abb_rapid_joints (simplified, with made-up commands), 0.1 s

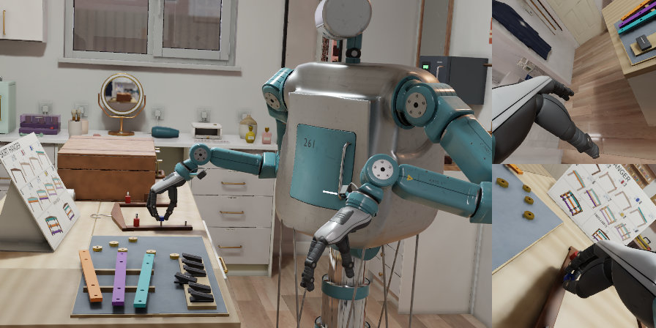R joints -33 18 51 115 42 -60 -4, 217 -561 43, 3 0 -100, 87 -49 3, 9, tips 15 35 124, 25 59 125, 7 59 125. L joints 3 57 -17 135 28 -76 46, 380 291 125, 0 0 -100, -100 0 0, 96, tips 15 12 123, 21 -106 124, 4 -106 125. Torso joints 409. Base. Camera 1305 1147 530, -63 -76 -15, -78 63 5
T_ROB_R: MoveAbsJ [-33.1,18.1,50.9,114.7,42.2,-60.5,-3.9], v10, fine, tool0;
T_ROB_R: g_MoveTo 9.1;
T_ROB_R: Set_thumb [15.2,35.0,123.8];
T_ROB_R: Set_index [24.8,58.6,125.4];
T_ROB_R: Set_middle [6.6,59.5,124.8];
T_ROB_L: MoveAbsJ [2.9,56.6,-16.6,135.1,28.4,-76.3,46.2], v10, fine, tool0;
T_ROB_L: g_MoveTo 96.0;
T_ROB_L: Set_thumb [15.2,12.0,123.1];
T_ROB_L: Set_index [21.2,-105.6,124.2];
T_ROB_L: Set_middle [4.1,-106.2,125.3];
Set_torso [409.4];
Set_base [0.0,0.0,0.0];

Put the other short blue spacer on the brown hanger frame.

T_ROB_R: MoveAbsJ [-32.6,17.6,49.9,112.9,41.7,-58.7,-4.9], v80, fine, tool0;
T_ROB_R: g_MoveTo 0.0;
T_ROB_R: Set_thumb [16.0,44.3,121.2];
T_ROB_R: Set_index [23.3,52.5,123.5];
T_ROB_R: Set_middle [6.4,56.1,123.2];
